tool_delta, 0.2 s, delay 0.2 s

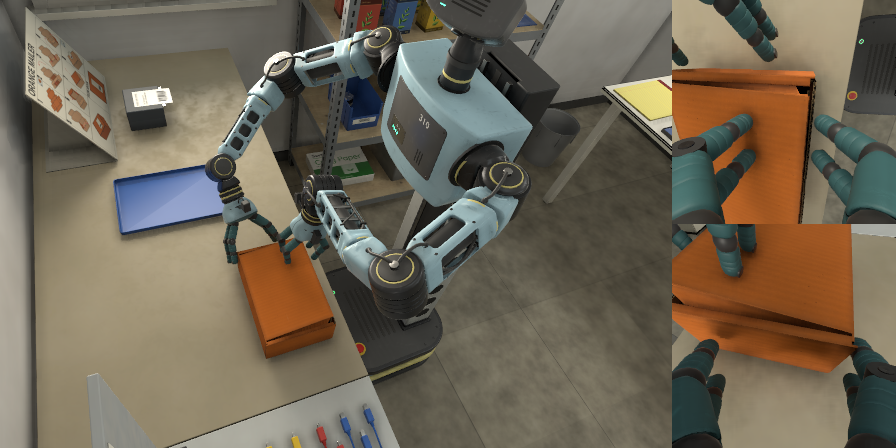R -86 996 683, 45 64 -62, -82 1 -58, 112, tips 18 -66 131, 19 64 132, -19 66 131, -19 -66 131. L 29 944 646, -17 98 -7, 91 18 37, 54, tips 19 34 131, 19 -36 131, -19 -35 131, -19 35 131. Base. Camera 1794, 10 78 62, 99 -13 0

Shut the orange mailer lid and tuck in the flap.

R500500500500500500499i500499500m500500500r500499500 L500505514496500500498t500500500i500501500m500501500r500500500 B500500500
